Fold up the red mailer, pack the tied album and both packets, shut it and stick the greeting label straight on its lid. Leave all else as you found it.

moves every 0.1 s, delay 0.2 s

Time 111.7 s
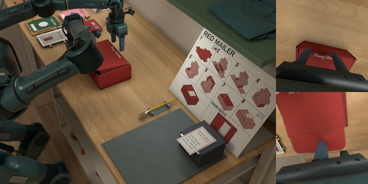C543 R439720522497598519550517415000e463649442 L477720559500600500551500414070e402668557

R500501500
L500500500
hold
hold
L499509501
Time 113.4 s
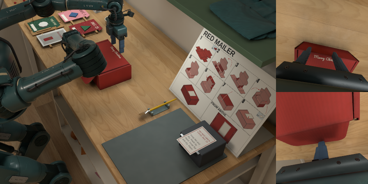C543 R437733520498598519550518415000e465654444 L477723559501600500551500414070e402669559

R503519501
R504511502e500502504
R503502502
R503490502
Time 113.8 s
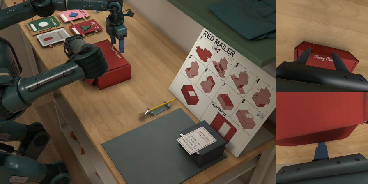C543 R437740521497598518550517415000e465657446 L477723559501600500551500414070e402669559

R504480503
R505474503
R505473503
R505473504
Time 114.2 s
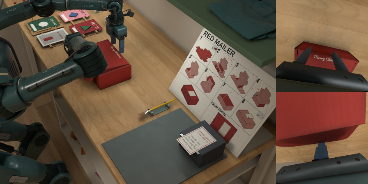C543 R438733521497598518550517415000e465654445 L477723559501600501551500414070e402669559

R507475505501500498500
R513480508502500497500
R519487512502501497500
R523493514502501496500e498497503
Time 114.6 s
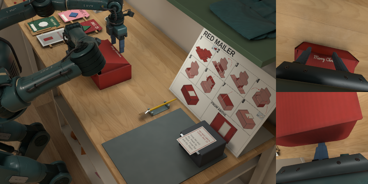C543 R440724522499598519550517415000e464650443 L477723560501600501551500414070e402669559

R522498514502501496500e499499503
R516503510e500502503
R508507505501500499500e501503502
R503509502
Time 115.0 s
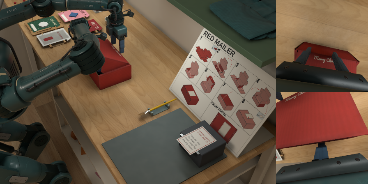C543 R448723527503598521550517415000e463651444 L477723560501600501551500414070e402669559

R501508500
R501508500
hold
hold
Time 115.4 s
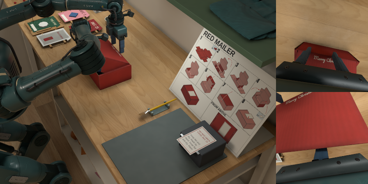C543 R448724527504597522550517415000e463651444 L477723560501600501551500414070e402669559

L498495499498500501460
L497484499496500500460
L493477497493500497460
L488478496490500495460
L483481495488500494460
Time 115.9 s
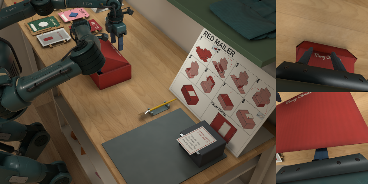C543 R448724527504597522550517415000e463651444 L476718559503600496551495414052e399666562

L481483494488500494460
L480484493488500494466
L480487492489500495500e470494529
L479493492493500497500e476492521
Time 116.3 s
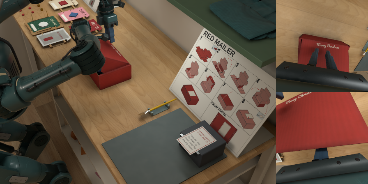C543 R448724527504597522550517415000e463651444 L468710556512597480550476416016e387661577

L480501492e481495515
L484510493
L489514495
L493515496
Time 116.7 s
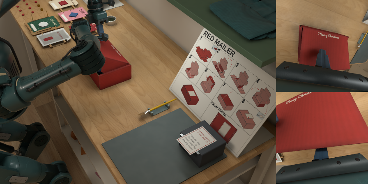C543 R448724527504597522550517415000e463651444 L460710552516595474549469418000e379659585

R500507500 L494514497
R499502499 L496510498
R498495495 L497509499
R498483478 L497510499
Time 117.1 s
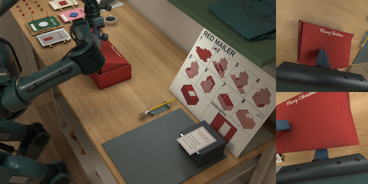C543 R448724527503598522550517415000e463651444 L457714551516595474549469418000e377661586

R500474460 L497511498
R509476449 L497513498
R520483447501501500500e497502438 L497514498
R527489446504504501500e494511431 L498513499
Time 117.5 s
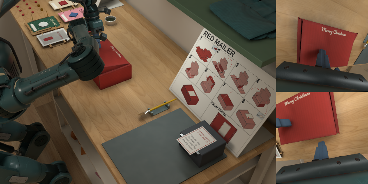C543 R449715513504598522550517415000e464648429 L456719550515595474549470418000e376662587

R529491447508508502500e489521425 L499512500
R530492447513513502500e481531422 L500510500
R530492448516516502532 L500508500
R531493448517517502500
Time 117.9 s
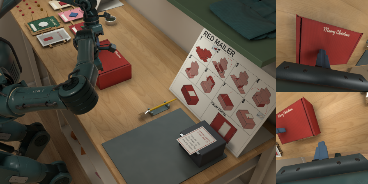C543 R462711491505594533540528413000e459657398 L456723550515595474549470418000e376664588

R533496449517518503500
R535500451517518503500
R537504452517518502500
R538506453517518502500
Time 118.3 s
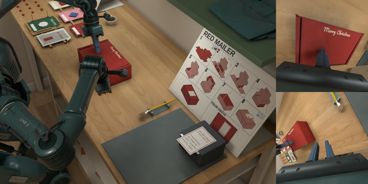C543 R475709470512583554516552416030e443678371 L456723550516595474548469418000e376664588

R539507453518518502500e459539479
R539507453518517502500e464535486
R538507453518517502500e469529491
R538507453517518503500e474523494
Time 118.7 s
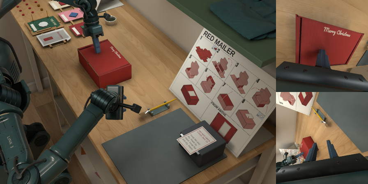C543 R492711450526568569494572431032e426695361 L456723550516595474548469418000e376664588

R538507454517518503500e481520498
R538507454517517502500e486518500
R538507453517517502500e491515501
R539507453516517502500e498512503
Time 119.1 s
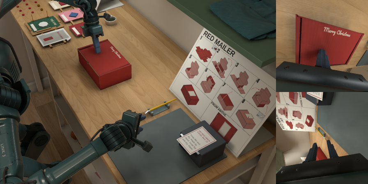C543 R508714430542550576476586456032e418704360 L456723550516595474548469418000e376664588

R540508457514514502500e507508505
R545512472508508501500e523498508
R547514487e536482509
R532509496500501500500e527478505
